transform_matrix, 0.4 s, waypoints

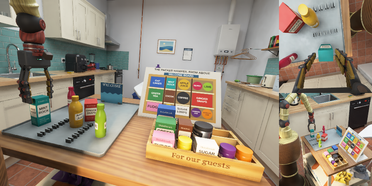R 460 163 125, 0 0 -100, -99 14 0, 75. Base. Camera 39 -360 288, 95 22 -22, 24 -97 7
matrix: -0.141 -0.990 0.001 0.460 -0.990 0.141 0.001 0.163 -0.001 -0.001 -1.000 0.125; gripper: 0.075
base: 0.000 0.000 0.000

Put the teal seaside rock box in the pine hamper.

matrix: -0.147 -0.989 0.002 0.459 -0.989 0.147 -0.006 0.161 0.005 -0.002 -1.000 0.125; gripper: 0.047
